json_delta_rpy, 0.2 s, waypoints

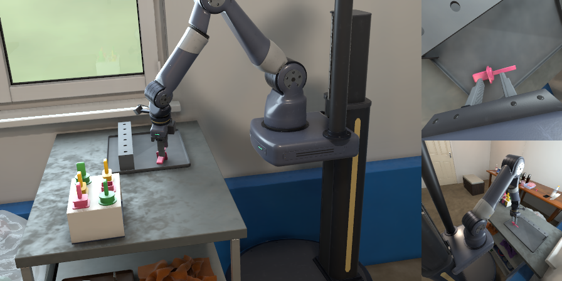R 483 -34 51, -3 -32 -95, -34 -89 31, 38. Base. Camera 619 1528 683, -18 -91 -36, -98 21 -4

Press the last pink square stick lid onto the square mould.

{"arm": {"position": {"x": 3.0, "y": 6.8, "z": 14.9}, "rotation": {"roll": -1.3, "pitch": 3.9, "yaw": 5.5}}}
